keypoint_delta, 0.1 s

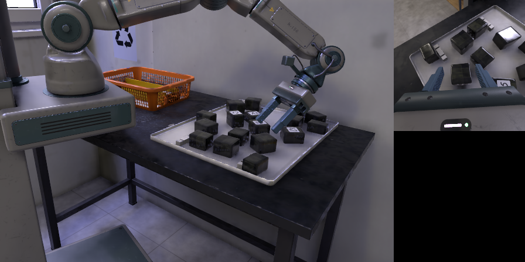R 198 296 787, -66 71 -24, -34 1 94, 68. Base. Camera 379, 1 38 92, 100 -3 0

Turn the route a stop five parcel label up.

R501516499500501505502499496 B500500500
